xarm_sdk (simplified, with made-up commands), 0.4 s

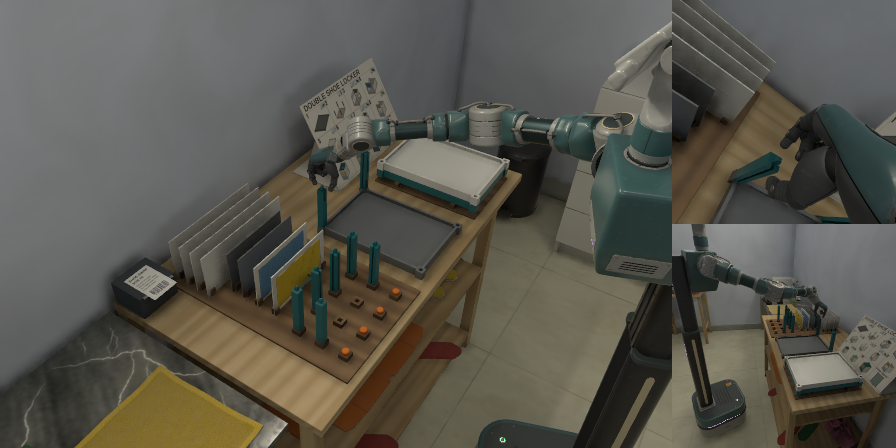R 751 -323 964, 2 0 -100, 94 -34 2, 23, tips 15 21 124, 15 74 125, 6 44 73, -10 40 63, -21 39 58. Base. Camera 373 1052 2010, 18 -74 -64, -97 -24 0
arm.set_servo_cartesian([751.3, -323.0, 963.8, 178.7, -0.6, 70.0])
arm.set_gripper_position(204)
arm.move_thumb(14.5, 20.8, 123.8)
arm.move_index(15.3, 74.0, 125.4)
arm.move_middle(6.3, 43.7, 72.9)
arm.move_ring(-10.1, 40.0, 62.6)
arm.move_little(-21.3, 39.5, 57.9)
base.move(0.0, 0.0, 0.0)

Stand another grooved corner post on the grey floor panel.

arm.set_servo_cartesian([704.9, -277.0, 994.0, 178.9, -0.6, 70.0])
arm.set_gripper_position(206)
arm.move_thumb(14.7, 20.3, 123.9)
arm.move_index(15.3, 73.6, 125.4)
arm.move_middle(6.1, 43.5, 74.4)
arm.move_ring(-10.1, 40.0, 66.0)
arm.move_little(-21.0, 39.5, 58.6)
